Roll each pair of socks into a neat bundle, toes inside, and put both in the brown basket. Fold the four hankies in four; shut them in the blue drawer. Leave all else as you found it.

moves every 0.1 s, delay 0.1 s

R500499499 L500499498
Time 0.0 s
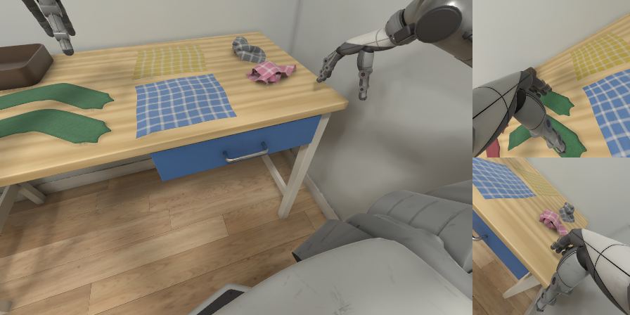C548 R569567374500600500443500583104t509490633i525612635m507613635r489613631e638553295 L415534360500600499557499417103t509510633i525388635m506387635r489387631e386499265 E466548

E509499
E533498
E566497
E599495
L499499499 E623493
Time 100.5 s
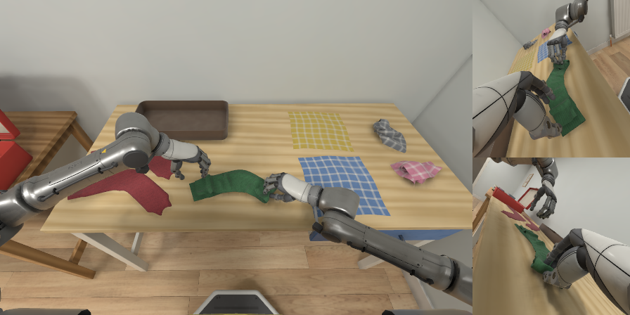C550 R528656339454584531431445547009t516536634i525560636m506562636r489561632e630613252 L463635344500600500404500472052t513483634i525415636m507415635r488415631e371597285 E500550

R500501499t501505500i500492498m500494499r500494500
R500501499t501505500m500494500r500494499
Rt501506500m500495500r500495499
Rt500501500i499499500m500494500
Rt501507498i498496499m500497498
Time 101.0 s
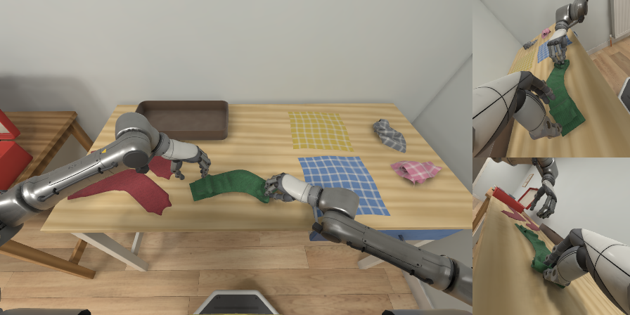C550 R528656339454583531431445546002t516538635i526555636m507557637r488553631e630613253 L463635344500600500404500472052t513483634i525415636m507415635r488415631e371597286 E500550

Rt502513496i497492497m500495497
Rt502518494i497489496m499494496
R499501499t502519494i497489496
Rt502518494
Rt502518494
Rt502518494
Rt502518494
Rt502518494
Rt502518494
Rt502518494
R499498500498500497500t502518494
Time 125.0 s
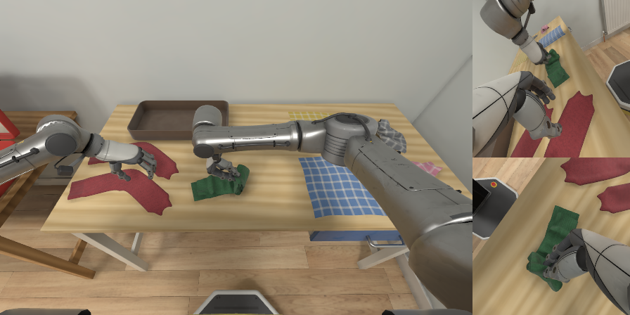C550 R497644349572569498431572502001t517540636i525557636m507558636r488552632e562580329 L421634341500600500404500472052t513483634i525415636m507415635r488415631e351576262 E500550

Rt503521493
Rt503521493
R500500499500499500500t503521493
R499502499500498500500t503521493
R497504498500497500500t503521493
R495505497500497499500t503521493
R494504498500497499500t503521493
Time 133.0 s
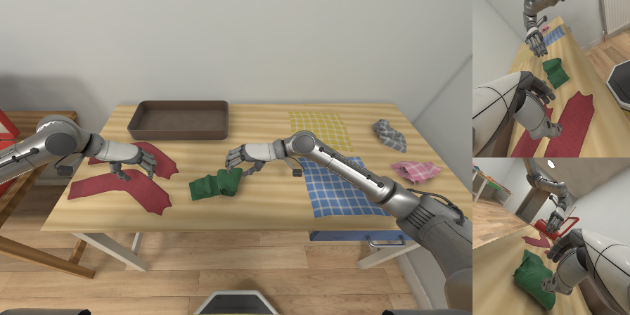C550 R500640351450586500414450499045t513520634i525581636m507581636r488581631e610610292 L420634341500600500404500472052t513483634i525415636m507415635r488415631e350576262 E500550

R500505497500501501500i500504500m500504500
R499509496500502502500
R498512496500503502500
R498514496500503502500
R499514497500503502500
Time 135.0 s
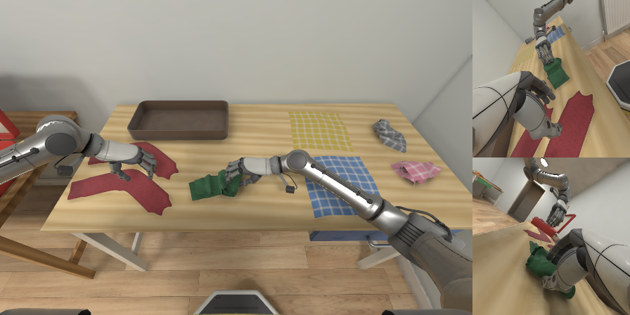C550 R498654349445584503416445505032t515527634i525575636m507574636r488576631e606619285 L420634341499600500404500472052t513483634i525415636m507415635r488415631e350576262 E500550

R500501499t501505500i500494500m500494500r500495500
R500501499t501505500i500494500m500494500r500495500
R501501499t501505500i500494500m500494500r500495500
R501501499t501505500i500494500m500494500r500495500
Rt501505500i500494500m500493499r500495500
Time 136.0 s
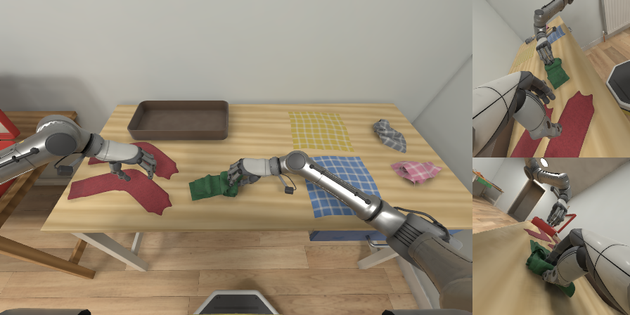C550 R498655349445584503417445505010t516535636i526561637m507562638r488560631e605619285 L420634341499600501404500472052t513483634i525415636m507415635r488415631e350576262 E500550

R500503499t501510497i498493497m500493497r500493500
Rt502516496i497491496m500492497r500492500
Rt502521494i497490495m500491496
Rt502521494
Rt502521494m499492497
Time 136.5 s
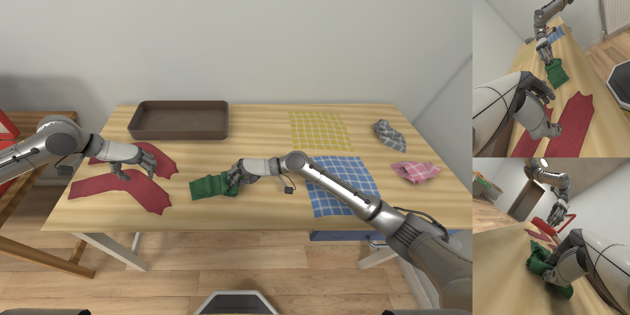C550 R497656349445584503417445505007t516536635i525559637m507560636r488554633e605619286 L420634341499600500404500472052t513483634i525415636m507415635r488415631e350576262 E500550

Rt502520494
Rt502519494
Rt502519494
Rt502519494
Rt502519494
Rt502519494
Rt502519494
Rt502519494
Rt502519494
R501502499500500499500t502519494
R500500499499499496500t502519494
R499498499499499492500t502519494e502487515
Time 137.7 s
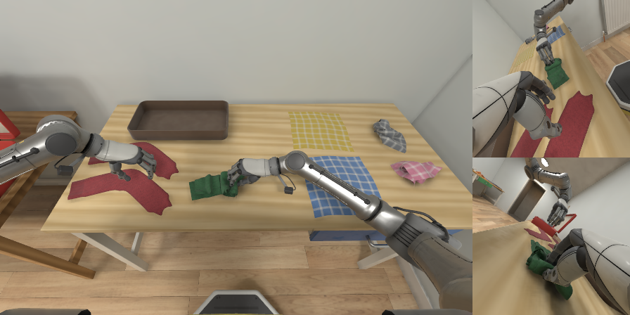C550 R497655349447585503415447504007t516536635i525559636m506560637r488554633e605619287 L420634341499600501404500472052t513483634i525415636m507415635r488415631e350576262 E500550

R497494499500498488500t502519494
R496491498500497485500t502519494
R495491498500497483500t502519494
R495490499500497483500t502519494
R494489499500497484500t502519494
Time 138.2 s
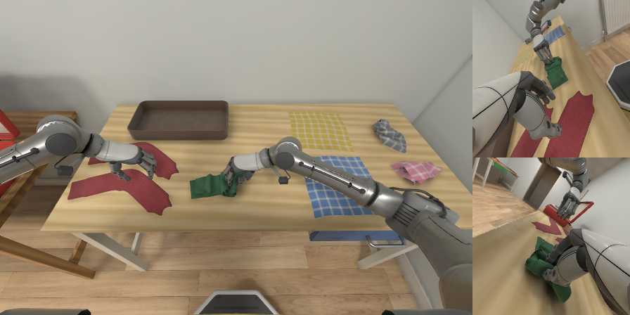C550 R496652349472596500404472500006t516536635i525559636m506559637r488553632e604609298 L420634341499600500404500472052t513483634i525415636m507415635r488415631e350576262 E500550

R494490499500496484500t502519494
R493491498500496483500t502519494
R492490498501497483500t502519494
R492490498501497484500t502519494
R492490497501497484500t502519494
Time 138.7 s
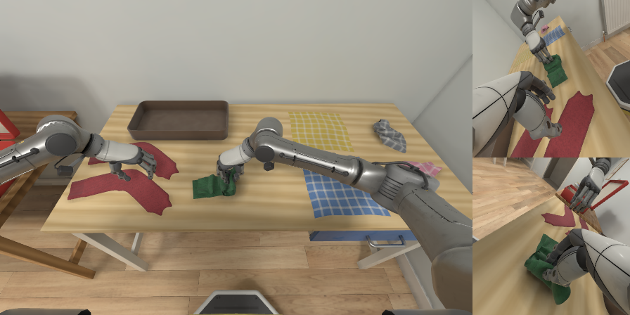C550 R493648348503600500400503494006t516536635i525558636m506559636r488552632e594600312 L420634341499600500404500472052t513483634i525415636m507415635r488415631e351576262 E500550

R491490497502497484500t502519494
R490491497502497484500t502519494
R489492497501497483500t502519494
R488494497502496483500t502519494
R488496496502496484500t502519494
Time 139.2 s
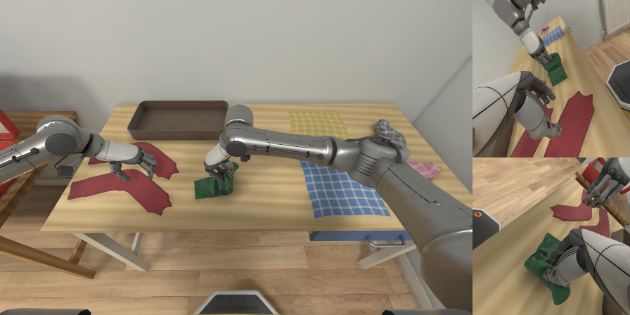C550 R488644347534594504407534488006t516536635i525558636m506558636r488552632e577589324 L420634341499600500404500472052t513483634i525415636m507415635r488415631e351576262 E500550

R488498496502496484500t502519494
R488499496503496484500t502519494
R487500495503496485500t502519494
R486501494503495485500t502519494
R486502495503495485500t502519494
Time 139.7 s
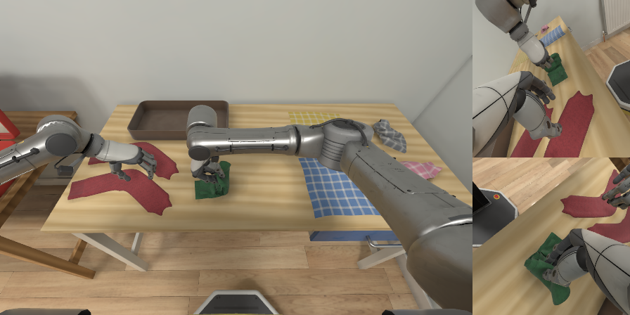C550 R482643346559579512422561484006t516536635i524558636m506558636r488552632e556582329 L421634341499600500404500472052t513483634i525415636m507415635r488415631e351576262 E500550

R488501496503496488500t502519494
R492500497503497492500t502519494
R497500498t502519494
Rt502519494
Rt502519494
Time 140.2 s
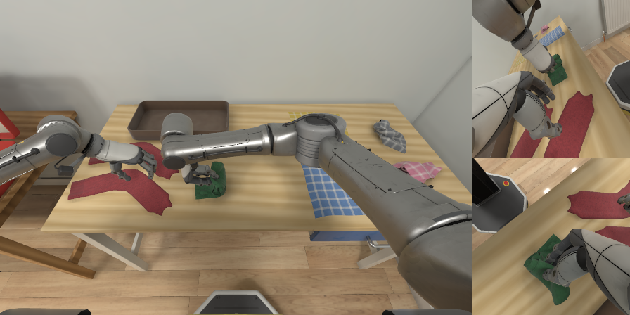C550 R479644345569570518432571483005t516536635i524558636m506558636r488552632e546580329 L421634341499600500404500472052t513483634i525415636m507415635r488415631e351576262 E500550

R501499499500500500500t502519494
Rt502519494
Rt502519494
Rt502519494
Rt502519494
Rt502519494
Rt502519494
Rt502519494
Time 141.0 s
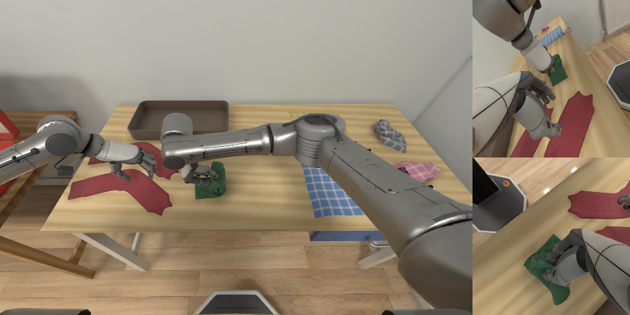C550 R479644345569570518432571483005t516536635i524558636m506558636r488552632e546580329 L421634341500600500404500472052t513483634i525415636m507415635r488415631e351576262 E500550

Rt502519494
Rt502519494
Rt502519494
R500500499t502519494 L499498499
R499501499t502519494 L496498499
R498502499500500499500t502519494 L494499499
R497503499t502519494 L492499499500499500500
R496503499t502519494 L491499499
R495503499t502519494 L491498499
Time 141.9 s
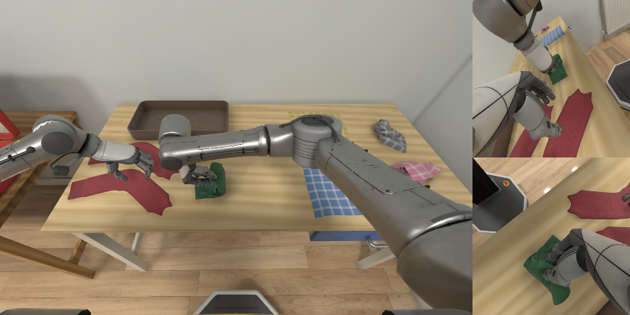C550 R477645345570570517432572483005t516536635i524558636m506558636r488552632e543581328 L417634341500600500404500471052t513483634i525415636m507415635r488415631e350574260 E500550

R495503498t502519494 L491498498
R495503498t502519494 L491499499
R495502498t502519494 L491499499
R495502498t502519494 L491499499
R494502497t502519494 L491499499499500500500
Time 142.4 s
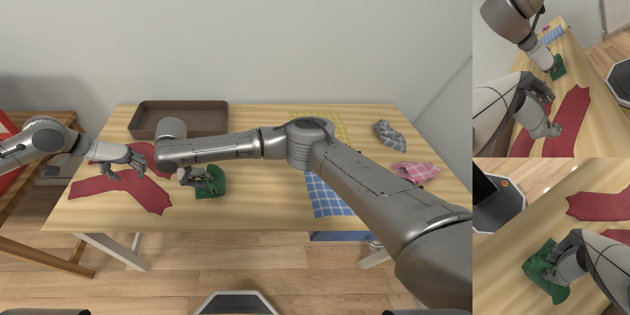C550 R474647345570570517432572483005t516536635i524558636m506558636r488552632e540581327 L412633341500600500404500471052t513483634i525415636m507415635r488415631e349572258 E500550

R494503497t502519494 L491499499
R494503498t502519494 L491499499500500500500
R494503498t502519494 L491499499
R494503498t502519494 L491499499
R494503498500500501500t502519494 L491499499
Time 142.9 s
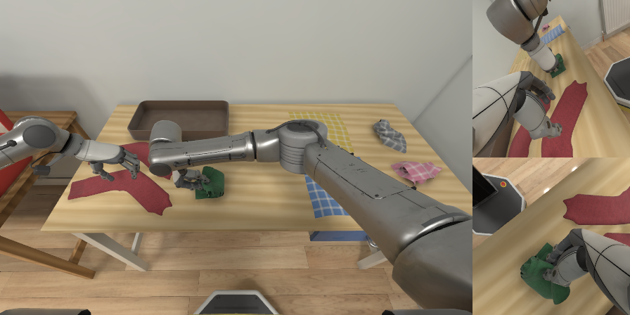C550 R470649344570570517433572483005t516536635i524558636m506558636r488552632e536582326 L406633341500600500404500471052t513483634i525415636m507415635r488415631e348570257 E500550

R495503498t502519494 L493499498
R497502498500499501500t502519494 L496499498
Rt502519494 L498498499
Rt502519494
R501499499t502519494
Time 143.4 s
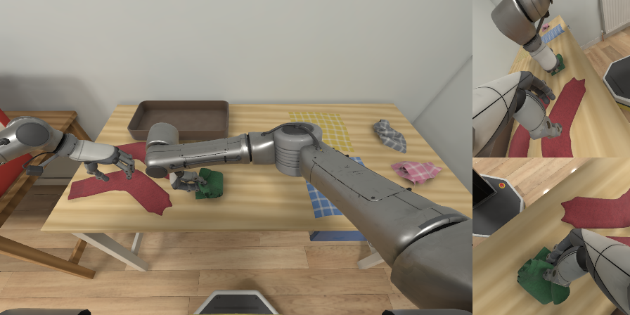C550 R468651344569571518432571482005t516536635i524558636m506558636r488552632e534583325 L403633341500600500404500471052t513483634i525415636m507415635r488415631e348569256 E500550

Rt502519494 L501499499
Rt502519494
Rt502519494
Rt502519494
Rt502517494i499492497m500496497r500501500
Rt501509497i500499499m500502499r500508500
Rt500501499i500506500m500507500r500514500
Rt500498500i500508500m500507500r500511499
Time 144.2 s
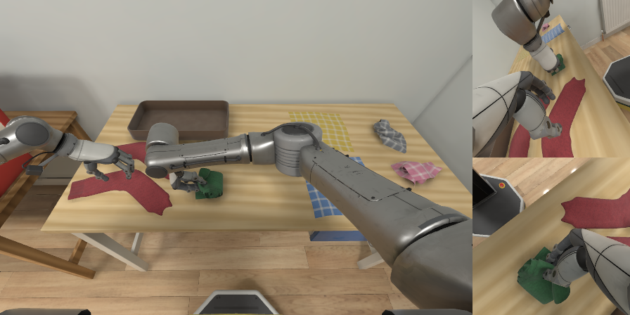C550 R468651344569571518432571482008t516537635i525561636m506562636r488559632e534583325 L403633341500600500404500471052t513483634i525415636m507415635r488415631e348569256 E500550

Rt500497499i500507499m500506499r500508500
Ri500505499
Ri500501500m500501500
hold
Rt500502500i500501500r500499500
Rt501507499i499498499m500498499r500496500
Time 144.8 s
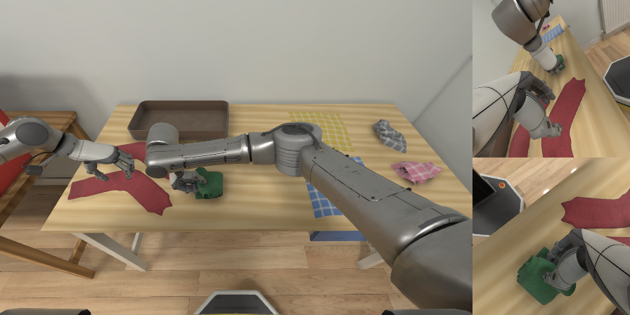C550 R468651344569571518432571482017t516534634i525567635m506567636r488567632e534583325 L403633341500600500404500471052t513483634i525415636m507415635r488415631e348569256 E500550

Rt501513497i499495498m500497498
Rt501513496i499493498m500496498
R500499499t500509497
R499499498500501501500t500506498i500496499m500498500
R497498498500501502500t500504499i500498500
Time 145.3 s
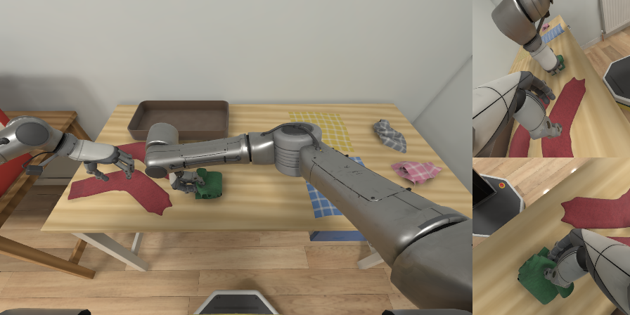C550 R467651344568571517431571482007t517542633i524565634m507565634r488563632e534583325 L403633341500600500404500471052t513483634i525415636m507415635r488415631e348569256 E500550

R495498498499500502500t500503499m500499500r500499500
R494498497499500502500t499501500i500499500
R494498497500500502500t499500500
R494498497500500503500t499499500r500499500
R494498497500500503500i500499500
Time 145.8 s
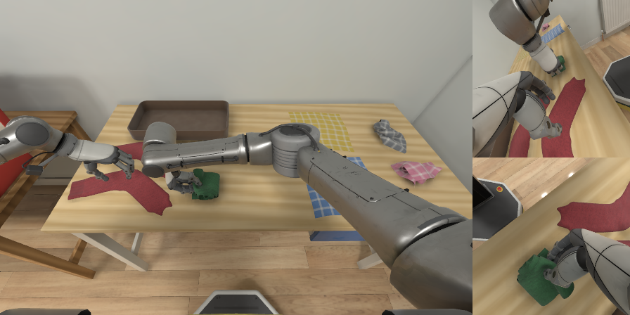C550 R464650343565574516429567482010t517539633i525565635m507565635r488562632e533584325 L403633341500600500404500471052t513483634i525415636m507415635r488415631e348569256 E500550

R495499497500500502500t500499500i500501500
R497499498
R498499499500500501500m500500501
R500498499
Rt500499500
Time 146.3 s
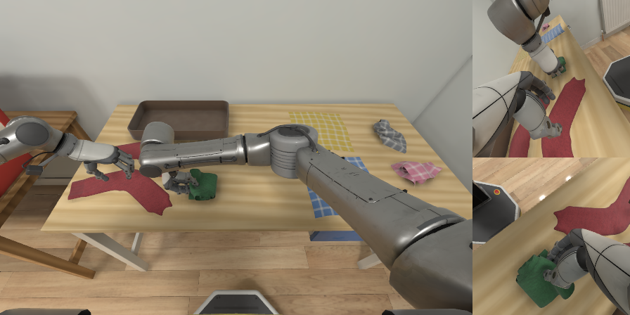C550 R461650342564575516427566482012t517538633i525567635m507566636r488561632e532584324 L403633341500600500404500471052t513483634i525415636m507415635r488415631e348569256 E500550

hold
hold
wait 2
R499491498499500503500t500499501i500501501m500501500r500501500
R497482498498500507500t499492501i500507501m500508500r500510500
R499474499497501511500t497484501i500514501m500516500r500520500
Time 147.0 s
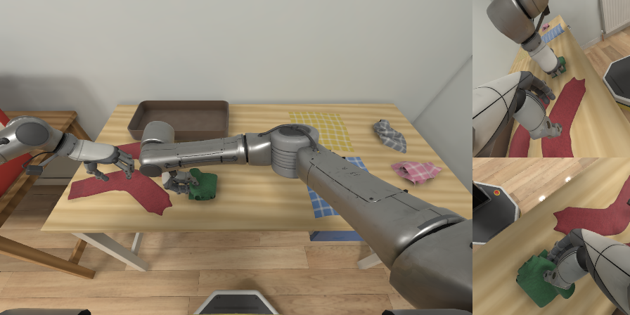C550 R461648342561577516425563481015t516536634i525568636m507566636r488562632e534583325 L403633341500600500404500471052t513483634i525415636m507415635r488415631e348569256 E500550

R504470501497504514500t497482500i500516500m500517500r500516500
R514471506497507515500r500512500
R524476512498509514500i500505499r500507499
R531481515498511514500
R535485517498511513500r500503500
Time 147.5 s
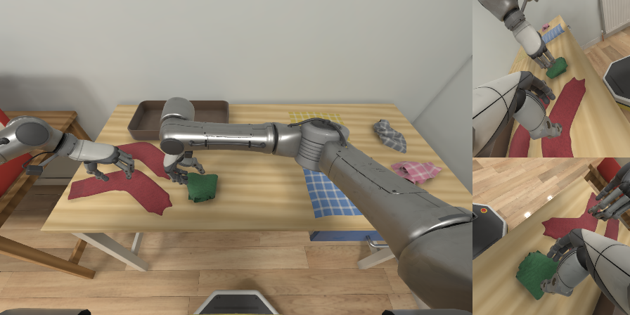C550 R466634345540591507410541488051t513517634i525584635m507584636r488584631e556584328 L403633341500600500404500471052t513483634i525415636m507415635r488415631e348569256 E500550

R537491517498511512500
R537495516499511510500
R538498515500513508500
R538499514501514506500
R539500513502514505500
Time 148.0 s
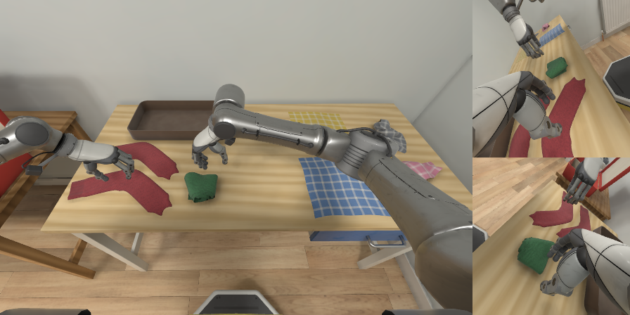C550 R485631354522598499403522509052t513516634i525584635m507585636r488586632e581590322 L403633341500600500404500471052t513483634i525415636m507415635r488415631e348569256 E500550

R539500513502513505500
R539500512502513505500
R538500512502513504500
R538501511501513504500
R538501510501512505500
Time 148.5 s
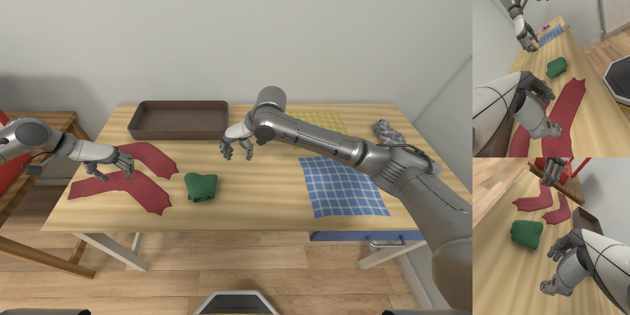C550 R505631362512599498407512534052t513516634i525584635m507585636r488586632e600594313 L403633341500600500404500471052t513483634i525415636m507415635r488415631e347569256 E500550

R539502510502512505500e530501481
R539502510502512504500e528501480
R539502509502511504500
R538503508501511504500
R531502506501509503500
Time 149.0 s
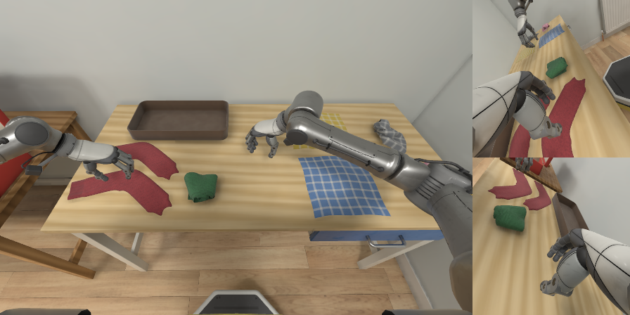C550 R525633368503600499416503554052t513516634i525584635m507585636r488586632e615595301 L403633341500600500404500471052t513483634i525415636m507415635r488415631e347569256 E500550

R522502503501506502500
R512501501501503501500
hold
hold
hold
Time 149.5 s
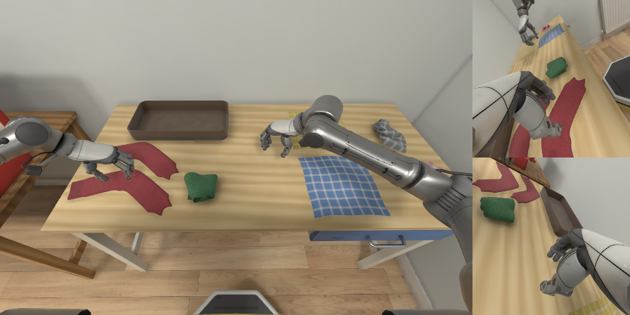C550 R533634369500600500420500561052t513516634i525584635m507585636r488586632e619596297 L402633341500600500404500471052t513483634i525415636m507415635r488415631e347569256 E500550

hold
R501499498t500503500i500498500m500497500r500498500 L509499506t500498500i500503500m500502500r500502500
R501500497t501506500i500495500m500494499r500495500 L518500514t501495500i500506500m500505500r500505500
R502501497r500495500 L528501522m500505500
R502501496t501505500i500495500m500494500r500495500 L535500528t501496500i500506500m500505500r500505500
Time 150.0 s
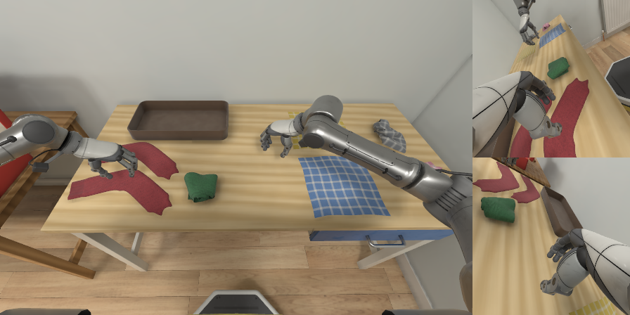C550 R533634369500600500420500560045t514520634i525581635m507580635r488582632e619596297 L407634346500600500404500471045t514480634i525419636m507419635r488418631e350575263 E500550

R502501495500501500500t500501500i500499500m500500501r500495500 L538500531t501497500m500504500r500504500
R502502495t500504499i500498500m500499500 L539500531t501497501
R502502494t500501500i500499500m500499500r500499500 L538501531t500498500i499503500
R502501494t500501500r500499500 L538501531t501488498i499508498m500504499
R502500495t500506499i500497499m500497499 L538500531t500499500i500500499m500501500
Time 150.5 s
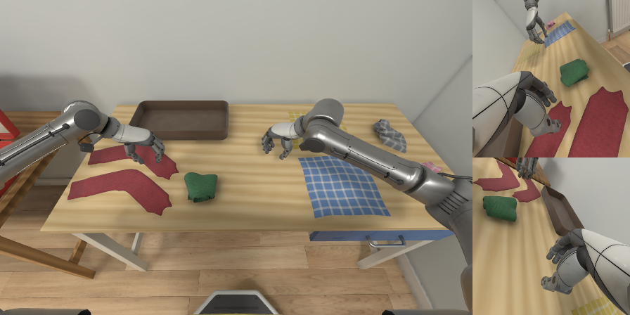C550 R534635367500600500421500561037t514524634i525578635m507577635r488577632e620597294 L428635363500600499404500472035t514476634i525425636m507423635r488423631e363585284 E500550

R502500495t500501500i500501500m500499500 L538500531i500497500
R501501495t500505499i500498500m500498499 L538501530m500498500
R501501495t500498501i500500501m500501501 L536501529m500499500
R501501496m500501500 L529500524
R501500497 L521500517
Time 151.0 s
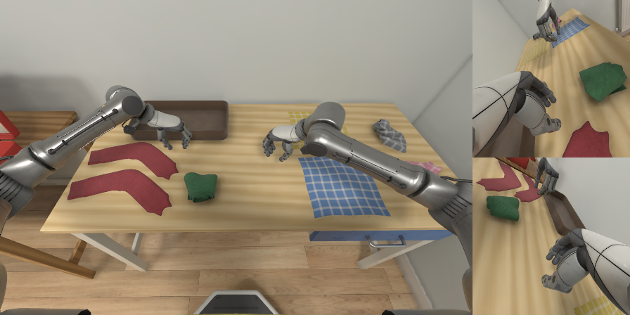C550 R534636364500600500421500561033t515527634i525576635m507576635r488576632e621597293 L448636380500600499404499472034t514475634i524424635m507424635r488423631e380589301 E500550

Rt500499500 L511499508
R500499498
hold
hold
hold
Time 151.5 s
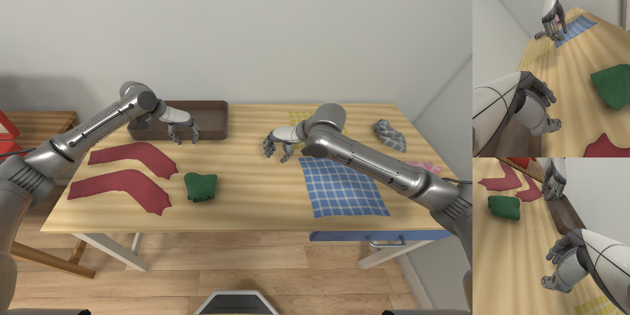C550 R534636364500600500421500561035t514525634i525576636m507576635r488576632e621597293 L452636383500600500404500472035t514475634i524424635m507424635r488423631e382590304 E500550

hold
L499500499
R499499499
hold
hold
hold
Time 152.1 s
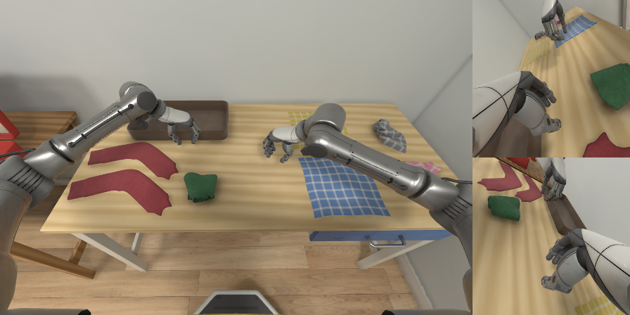C550 R534636364500600500421500561035t514525634i525576636m507576635r488576632e621597293 L451636383500600500404500472035t514475634i524424635m507424635r488423631e382590303 E500550

B500502500
B500509500
B500519500
B500529501
B500538501
B500546501
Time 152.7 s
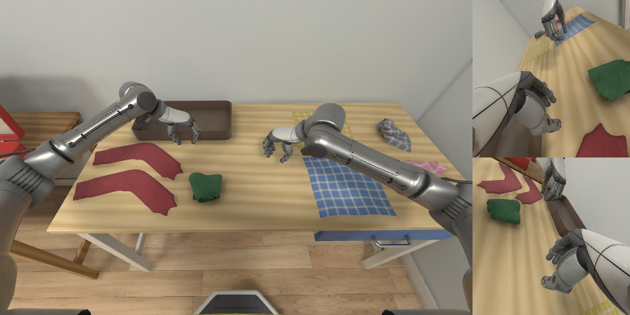C550 R533636364500600500421500561035t514525634i525576636m507576635r488576632e617597293 L451636383499600500404499472035t514475634i524424635m507424635r488423631e378590303 E500550

B500553501
B499559501
B499563501
B500566502
L499499499 B500568502
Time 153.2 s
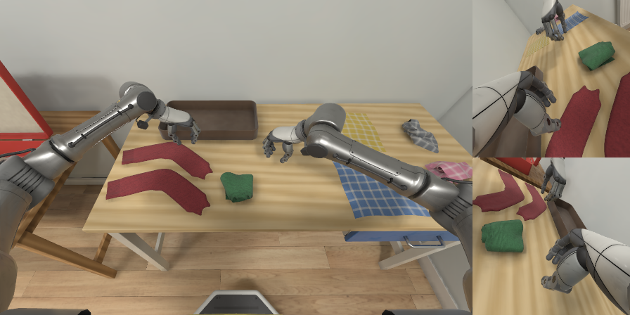C550 R534636364500600500421500561035t514525634i525576636m507576635r488576632e617597293 L451636383500600500404500472035t514475634i524424635m507424635r488423631e378590303 E500550

B499568502
B499567501
B500564501
B500559502
B500552502
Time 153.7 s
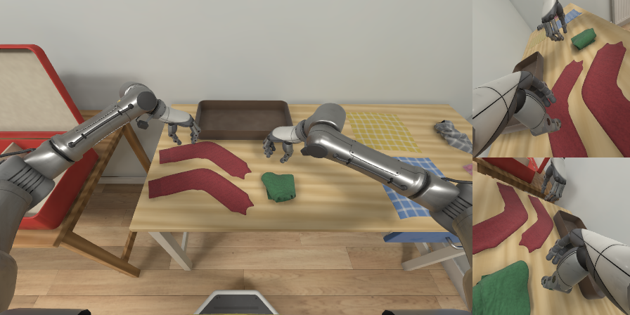C550 R534636364500600500421500561035t514525634i525576636m507576635r488576632e618597293 L452636383500600500404500472035t514475634i524424635m507424635r488423631e380590304 E500550

B500545501
B500538501
B500529501
L502498499501500500500 B500519500
B500509500
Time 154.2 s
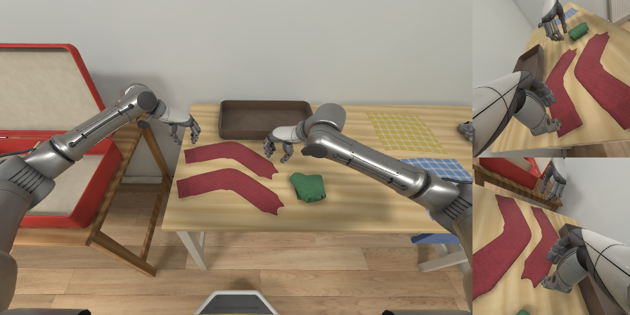C550 R535636364500600500421500561035t514525634i525576636m507576635r488576632e622597293 L452636383500600500404500472035t514475634i524424635m507424635r488423631e383590304 E500550

hold
hold
hold
hold
hold
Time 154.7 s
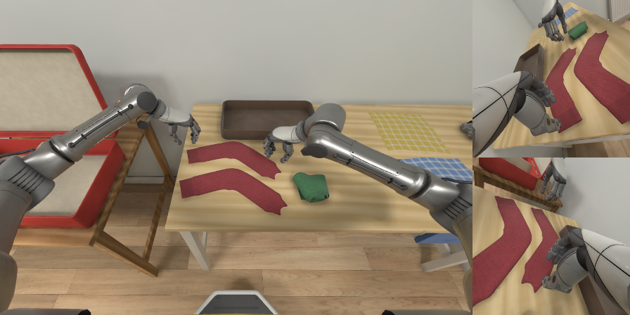C550 R534636364500600500421500561035t514525634i525576636m507576635r488576632e620597293 L451636383500600500404500472035t514475634i524424635m507424635r488423631e381590303 E500550

hold
hold
hold
R500503499t500499500i500501500m500501500r500502500 L501503499t500501500i500499500m500499500r500499500
R500508499 L501508499
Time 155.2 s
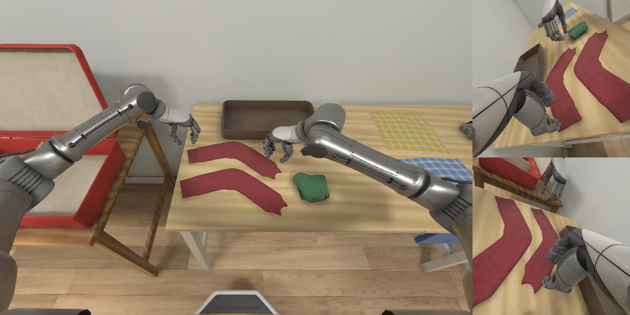C550 R534636364500600500421500561035t514525634i525576636m507576635r488576632e621598293 L451636383500600500404500472035t514475634i524424635m507424635r488423631e382590303 E500550

R500513498r500501500 L501513500
R501516498 L501516500
R501518498 L502518499500501500500
R500519498500501500500 L502518500
R500518499 L502517500
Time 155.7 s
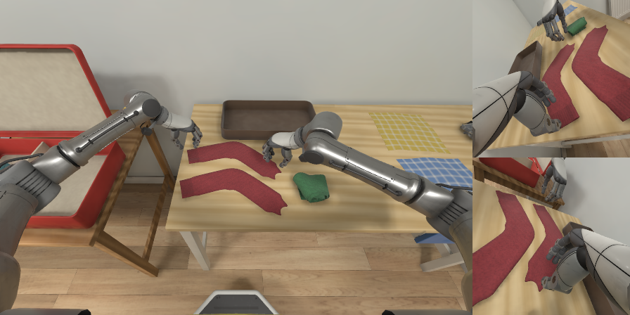C550 R534645364500600500421500561037t514525634i525577636m507577635r488578632e619602290 L452645384500600500404500472036t514476634i525423635m507423635r488422631e385594303 E500550

R501518499 L502517500
R500518498 L502518500
R500517498 L502517499500501500500
R501514498 L502514499
R501510498 L501509499
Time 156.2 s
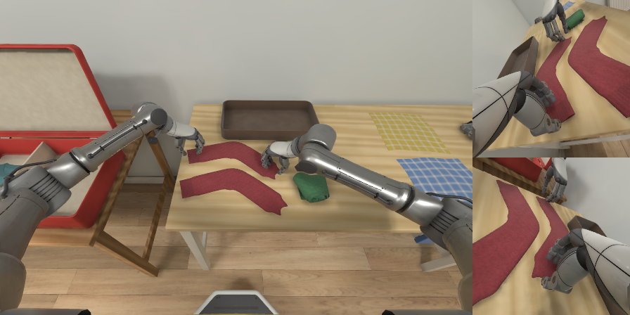C550 R534655363500600500421500562037t514525634i525577636m507577635r488578632e618606287 L453655384500600500404500473036t514476634i525423635m507423635r488422631e388598303 E500550

L501504499
R500500499
L500499499
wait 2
R500500499 L500500499
R500501499 L500501499
